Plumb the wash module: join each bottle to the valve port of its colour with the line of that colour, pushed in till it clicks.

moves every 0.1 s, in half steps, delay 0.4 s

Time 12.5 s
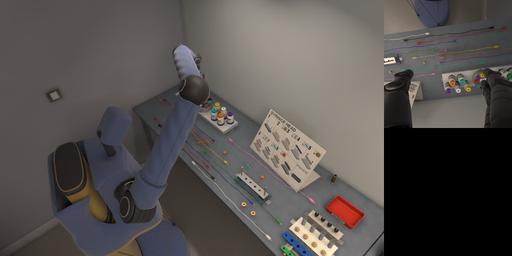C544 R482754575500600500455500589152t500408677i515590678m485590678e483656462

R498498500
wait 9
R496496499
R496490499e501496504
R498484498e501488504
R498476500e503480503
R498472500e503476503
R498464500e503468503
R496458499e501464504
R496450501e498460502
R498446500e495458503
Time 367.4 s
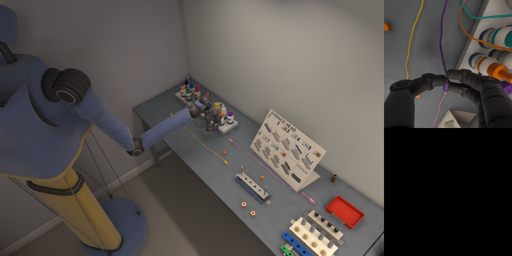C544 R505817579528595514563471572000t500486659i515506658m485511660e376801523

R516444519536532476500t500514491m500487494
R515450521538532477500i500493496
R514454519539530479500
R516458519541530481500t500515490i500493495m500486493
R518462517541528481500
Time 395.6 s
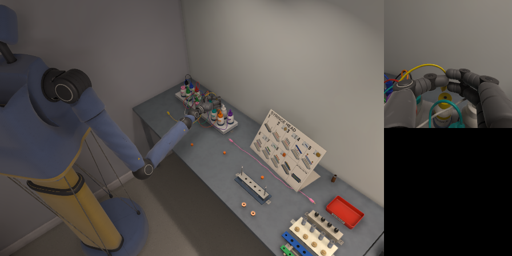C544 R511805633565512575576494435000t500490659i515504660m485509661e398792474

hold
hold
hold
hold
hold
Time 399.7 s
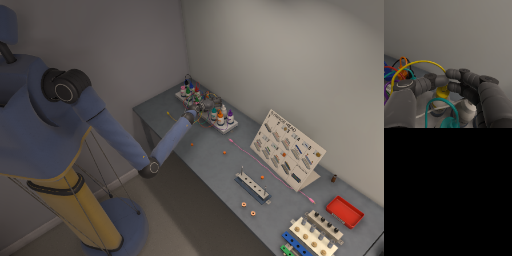C544 R512809633562531572578481440000t500490659i515504660m485509662e408787472

R500520498
Ri500481488
hold
hold
R496506501t500519485i500484489m500483488e504498499
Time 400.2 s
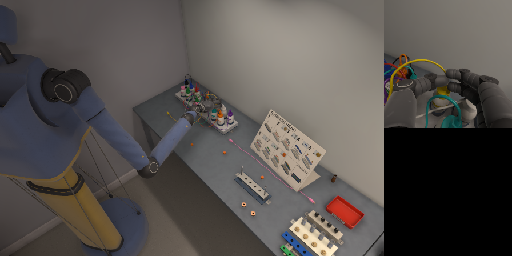C544 R512810633562531572578481440000t500490659i515504660m485509662e407787472

R494500501t500512491i500492494m500490492
R495498503t500495499i500509499m500505497
Rt500490500i500514500m500509498
Rt500488501i500516501m500509499
Rt500490501i500510501m500508500
Rt500496500i500503500
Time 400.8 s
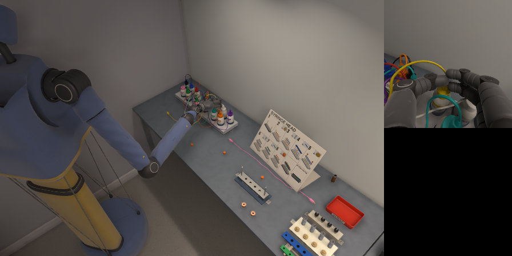C544 R511810633562531572578481440000t500489657i515508659m485512660e408787472

Rt500501500i500499500m500504500
Rm500503501
hold
hold
R495478497505502503500t500499500i500501500m500503501
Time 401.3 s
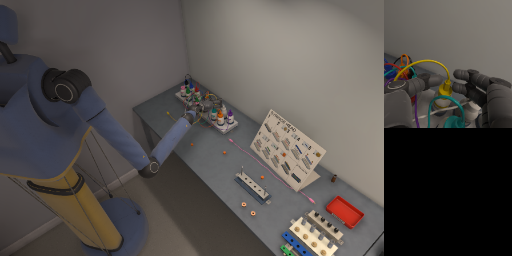C544 R511810633562531572578481440019t500478658i515519660m485519659e407787472

R492456491503504505500m500503502
R486434481487504499500e522482481
R477426470468502493500i500501500m500499500
R472434465452498486500
R470454467443492482500m500498499
R470468474438486479500e586434479
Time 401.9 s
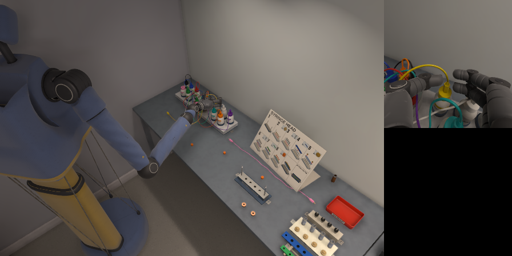C544 R510805632563532570577483438019t500479659i515519660m485522661e408786470

R472478475440484480500e581434489
R471482478441480482500e568444502
R469486480441478484500
R468488482439474484500
R466492485440472486500
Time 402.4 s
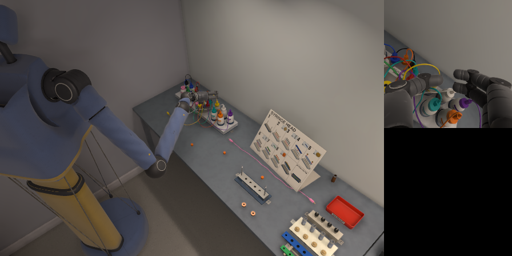C544 R503792624566551555574446461019t500479659i515520660m485521660e428771463

R466494487442470488500
R465498489445468491500
R468500493452470494500
R471502496458474495500
R475500497462476494500
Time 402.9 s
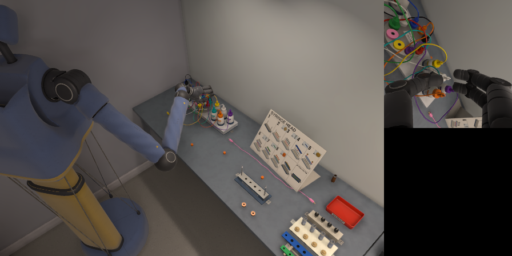C544 R494790618565567536566427518019t500479659i515520660m485521660e433769471

R475502497464476495500e390568624
R473504498465476497500e388558616
R467506501465474497500e407540598
R465504501458468497500e419526591
R461506500452460496500e426518583
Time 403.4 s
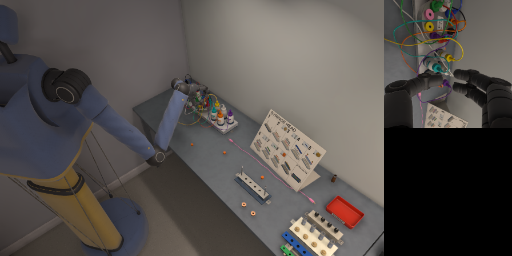C544 R488791616561575526551438560019t500479659i515520660m485521660e406792501

R456508503453456498500e433510578
R456508505453456500500e448506560
R457510507455454501500e457502548
R455512508457452501500e457500548
R453512508460450503500e466500534
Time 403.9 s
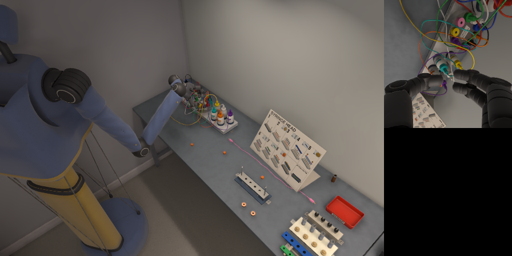C544 R480793616556581516528463589019t500479659i515520660m485521660e381800525

R453514510460450505500e466500532
R453516510462450506500e469500529
R450516515465448508500e474500520
R450516517465446510500e483500506
R450518517467446509500e492502493
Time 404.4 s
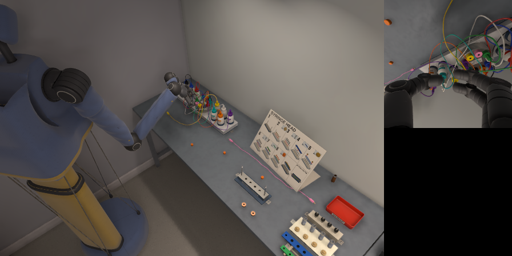C544 R468797618549587506484502599019t500479659i515520660m485521660e368800537

R447522518472444510500e500506480
R447524520473442510500e506506472
R445524522476442511500e504504481
R444524526476442513500e496504491
R443528529480442512500e481502506
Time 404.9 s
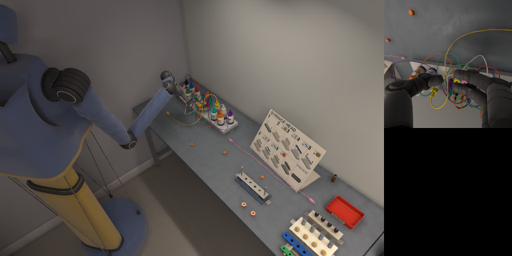C544 R455803622540592500438527574019t500479659i515520660m485521660e363801537

R441530531483440514500e467500517
R438534534485440516500
R438536536487440515500
R437540538491440514500
R434546543493440516500
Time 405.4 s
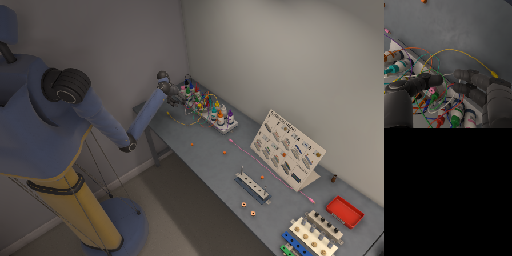C544 R440811629530595498407529524019t500479659i515520660m485521660e359802535

R436554543496446517500
R440556544500456518500
R457554536499474516500
R469550527499488515500
R483538516498498511500
